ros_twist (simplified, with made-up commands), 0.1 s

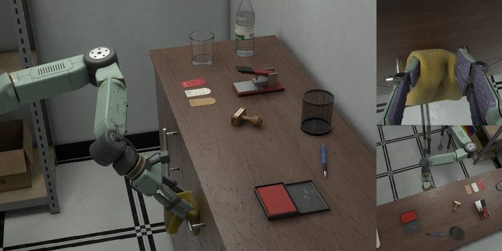R 728 -346 716, 69 -13 -71, -18 -98 0, 52. Camera 514 -1591 1726, 16 83 -53, 98 -21 -4

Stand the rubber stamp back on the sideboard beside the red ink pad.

twist: {linear: {x: 0.000, y: 0.000, z: 0.004}, angular: {x: 0.00, y: 0.00, z: 0.00}}
gripper: {position: 0.052}
